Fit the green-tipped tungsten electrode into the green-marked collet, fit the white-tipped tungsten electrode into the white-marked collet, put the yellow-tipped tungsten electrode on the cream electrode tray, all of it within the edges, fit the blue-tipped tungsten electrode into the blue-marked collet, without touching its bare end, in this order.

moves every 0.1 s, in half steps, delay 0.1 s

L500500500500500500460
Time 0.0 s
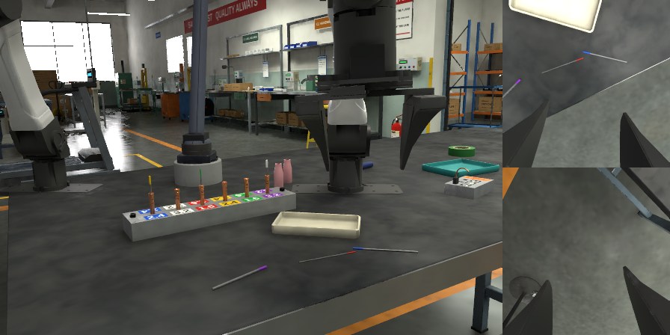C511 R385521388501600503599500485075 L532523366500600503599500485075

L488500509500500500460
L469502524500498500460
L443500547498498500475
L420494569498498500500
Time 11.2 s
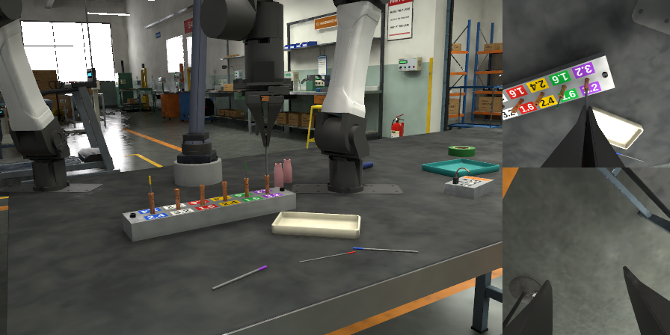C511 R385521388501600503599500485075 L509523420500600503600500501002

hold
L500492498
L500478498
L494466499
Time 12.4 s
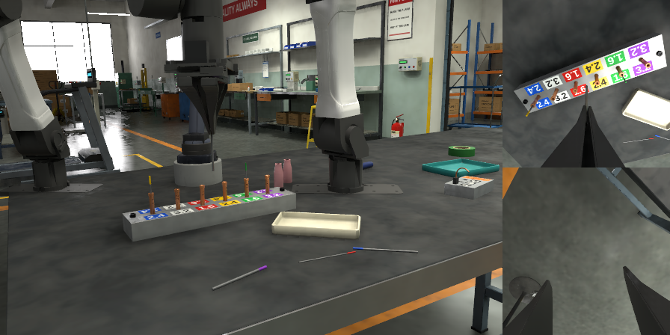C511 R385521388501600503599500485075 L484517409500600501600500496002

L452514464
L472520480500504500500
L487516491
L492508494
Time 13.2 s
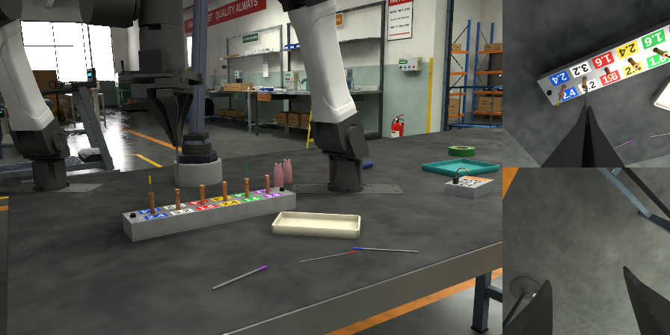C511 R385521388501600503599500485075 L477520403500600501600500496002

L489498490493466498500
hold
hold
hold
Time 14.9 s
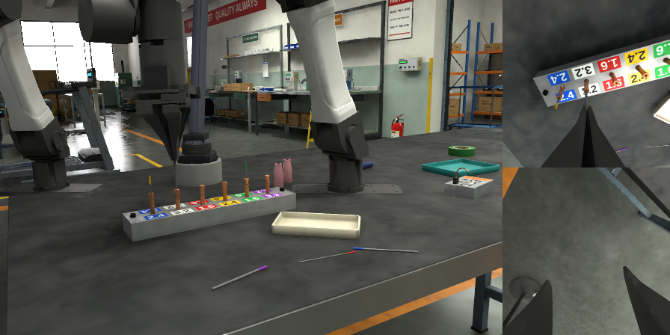C511 R385521388501600503599500485075 L476527402501600501600499507002

L503538495
L503522497
hold
hold
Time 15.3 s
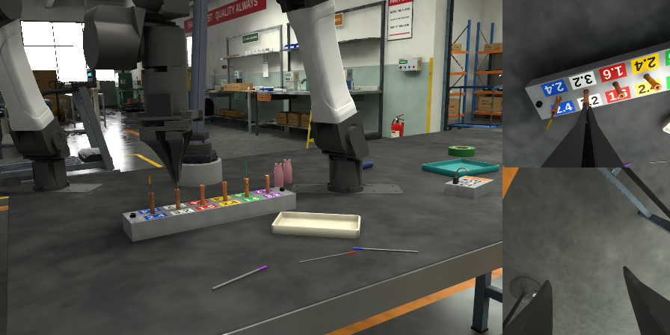C511 R385521388501600503599500485075 L476532402500600502600500507002

hold
L503506497500500498513
hold
hold
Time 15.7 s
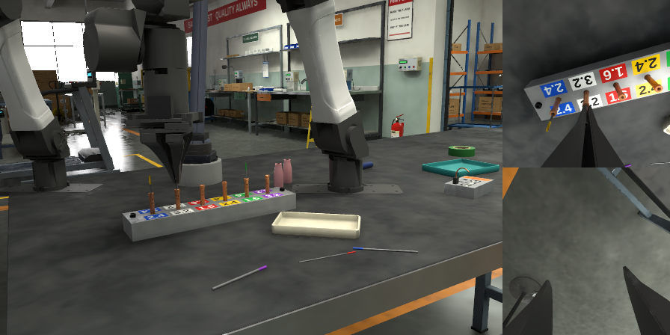C511 R385521388501600503599500485075 L476533402501600502600499507015

hold
L503500497
L500476498500502498500
L496450499502500500500
L492434492516482508500
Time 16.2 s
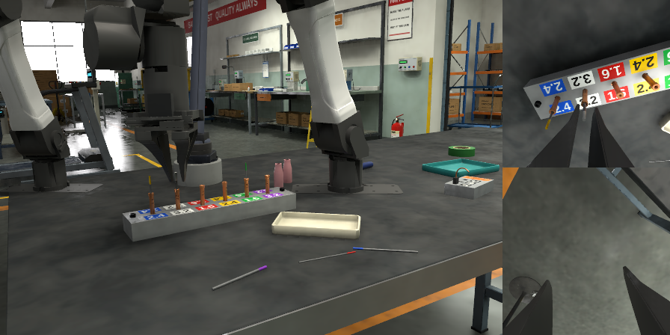C511 R385521388501600503599500485075 L476529402501600503600499507015

L487440489535462516500
L486462483551442525500
L483482481563432530500
L482492478566430535500
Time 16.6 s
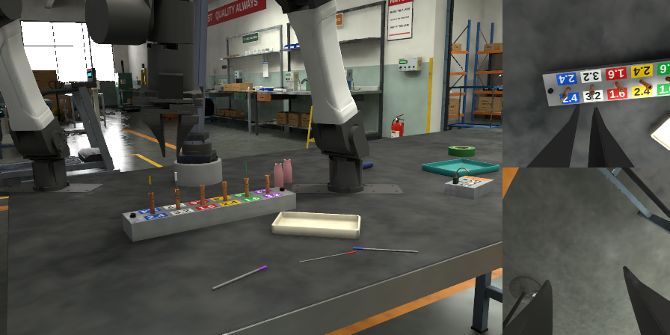C511 R385521388501600503599500485075 L474522399485595526594505535015

L482494478569430539500
L484494475567432539500
L485496473567434539500
L487504472565440538500
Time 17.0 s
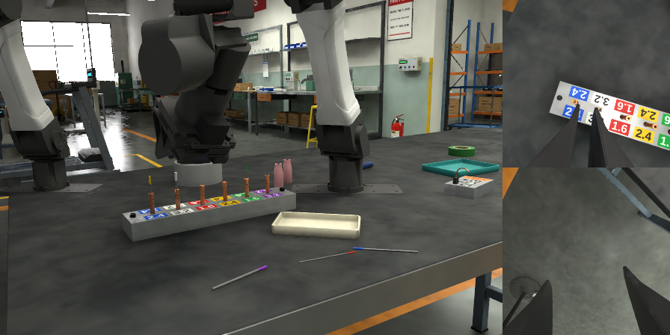C511 R385521388501600503599500485075 L471520396450573547571503571015

L489514472562448536500
L493524479543464526500
L497530488527480516500
L499522494
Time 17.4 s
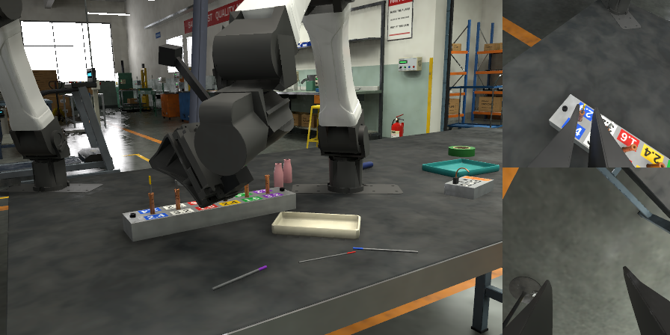C511 R385521388501600503599500485075 L469524392428548550553491585015

L500514498
hold
hold
L491518506504500499500
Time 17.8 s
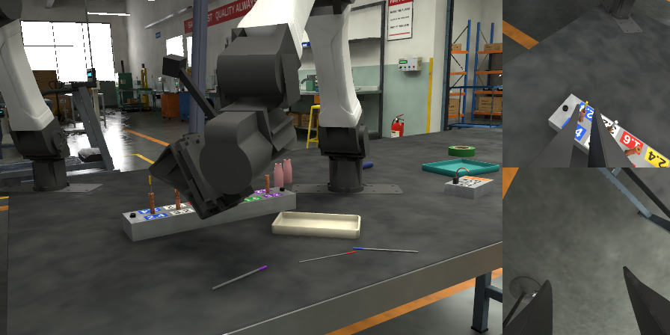C511 R385521388501600503599500485075 L469525392427547550552491585015

L485530514
L481534517
L483528516502502500500
L488520511
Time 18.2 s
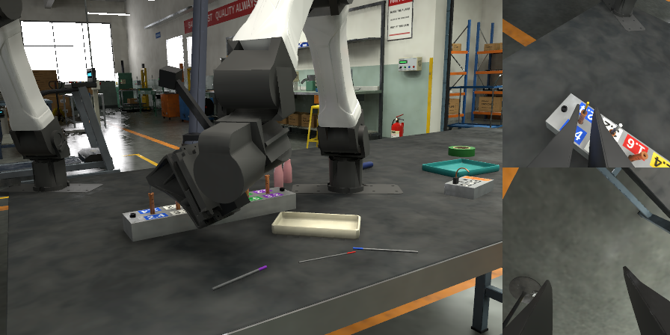C511 R385521388501600503599500485075 L467529395427547551553490584015

hold
hold
hold
L499504502504500499497
hold
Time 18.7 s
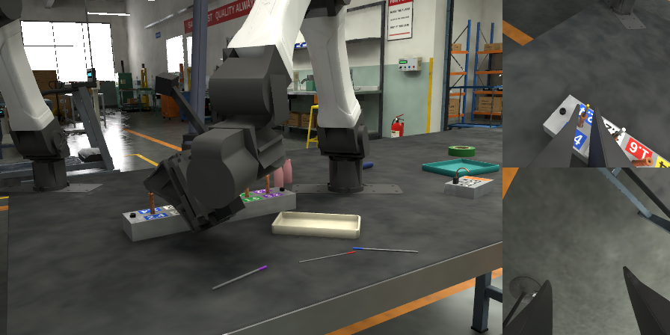C511 R385521388501600503599500485075 L466530395428547551553490584015

L499502502502498500497
hold
L499500502502500500497
hold
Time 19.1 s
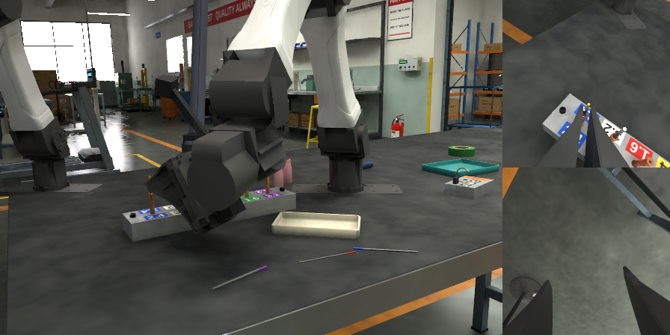C511 R385521388501600503599500485075 L466531395428547551552489584002

L499496502500500500497
hold
L499498502
L499498502500502500507
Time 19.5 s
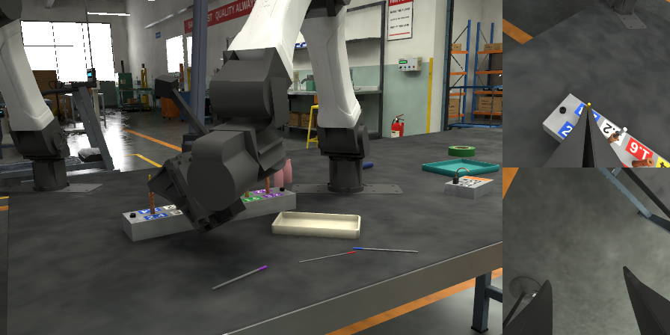C511 R385521388501600503599500485075 L466531395428547551552489585001

hold
hold
hold
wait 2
L500470498500500502500
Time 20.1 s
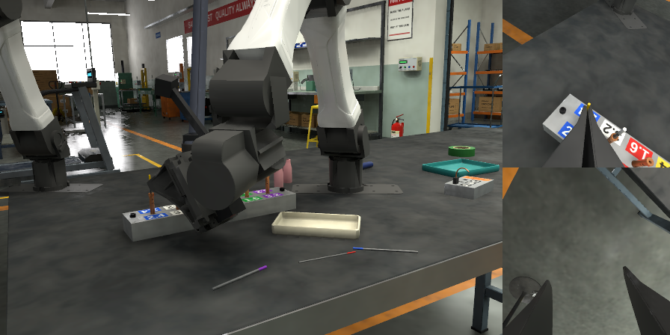C511 R385521388501600503599500485075 L466531395428547551553489584002

L499444494
L499434496
L500442498498500500500
L498462500
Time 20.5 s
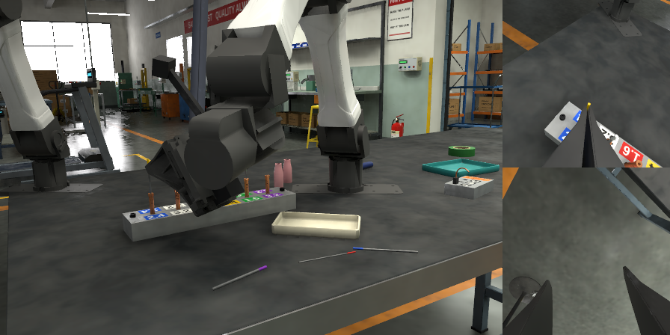C511 R385521388501600503599500485075 L466523394428547551552489584002

L498478500
hold
hold
L499476496
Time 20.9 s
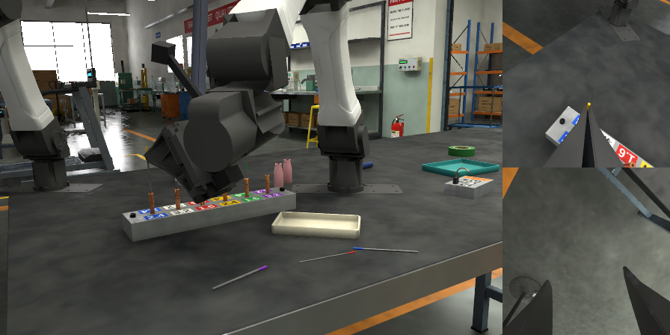C511 R385521388501600503599500485075 L466521395428547551552489584002

L503458497496502501500
L518448498478508510500
L537452499457518519500
L553474499437528528500
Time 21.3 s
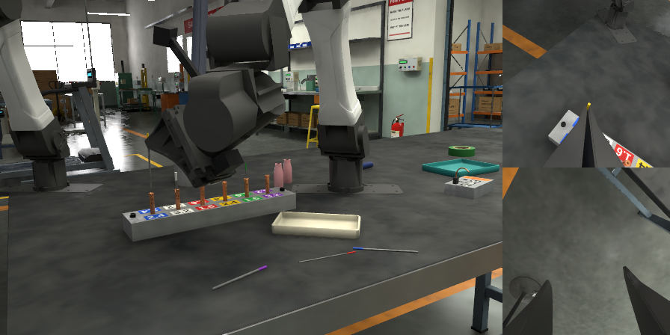C511 R385521388501600503599500485075 L469514394428549549556501583002

L564496501425538531500
L566510500419544532500
L566514500417548531500
L568514502416552529500
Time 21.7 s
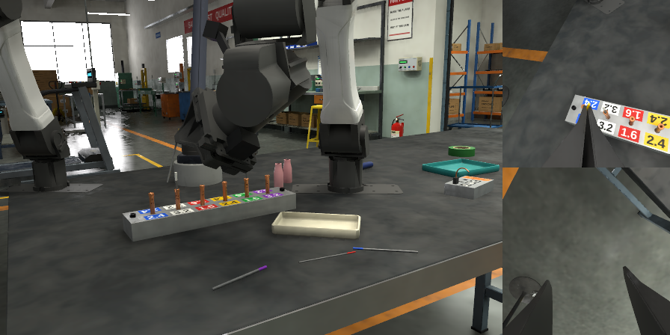C511 R385521388501600503599500485075 L480515394429556542569545557002

L570516501418556528500
L574518500420560526500
L574522500422562525500
L574522500423566523500
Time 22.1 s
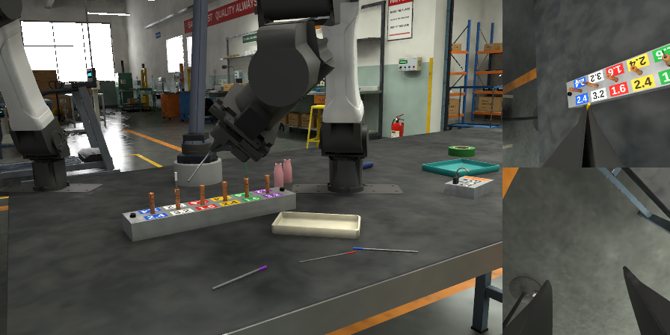C511 R385521388501600503599500485075 L492519395433564537570571504002

L573522503425568522500
L573524505427568520500
L575528504429570519500
L575530502430570517500
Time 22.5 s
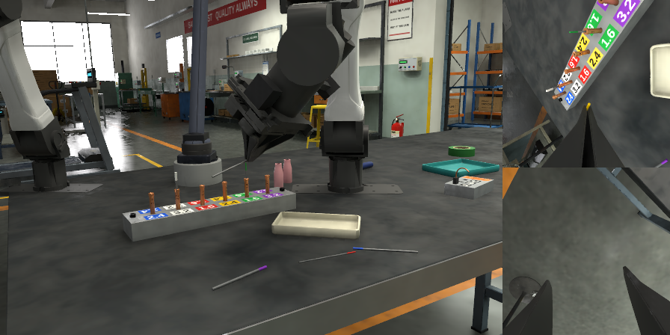C511 R385521388501600503599500485075 L504523395438572532551567446002

L574530500432572517500
L574528500433572514500
L576526500435572514500
L574526499439570511500
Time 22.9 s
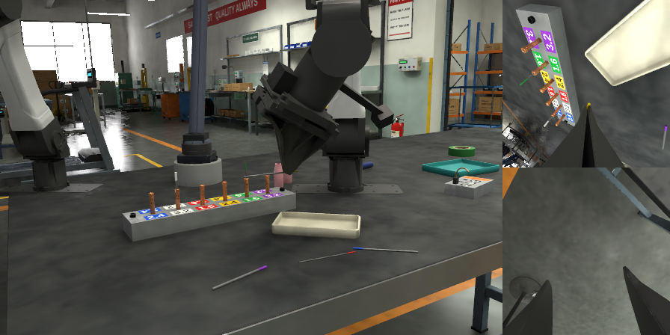C511 R385521388501600503599500485075 L516528394444579527514541410002

L571528495442568508500
L559540496452556506500
L545550497464544505500
L527554500480526503500
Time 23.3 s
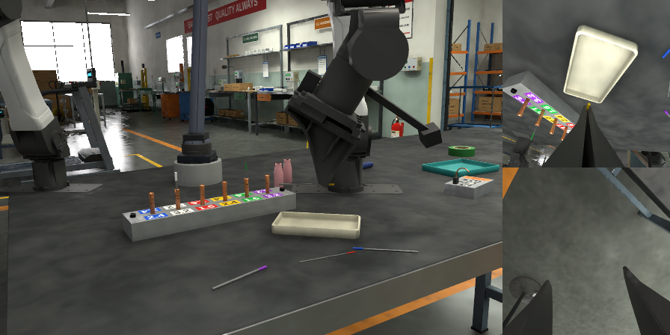C511 R385521388501600503599500485075 L527535393449584521480512403002

L513546503
L505530503
L503516503500502500500
L502508501
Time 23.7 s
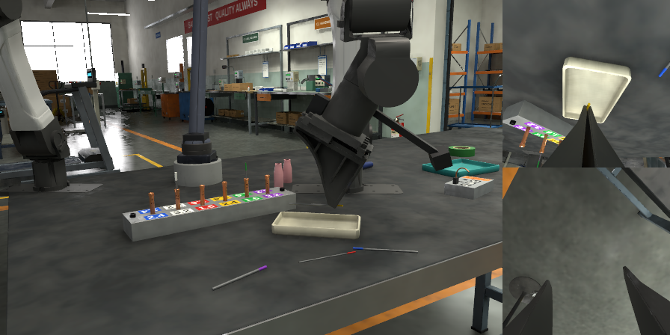C511 R385521388501600503599500485075 L528540394450584520475508404002

hold
L502508501
L506524499
L507540494
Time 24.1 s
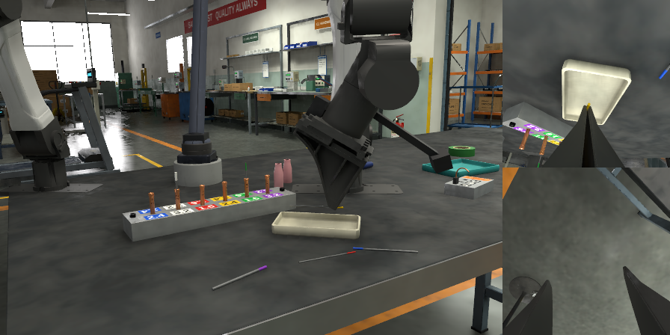C511 R385521388501600503599500485075 L528542394450584520474508404002

L507542494
L503532497
hold
hold
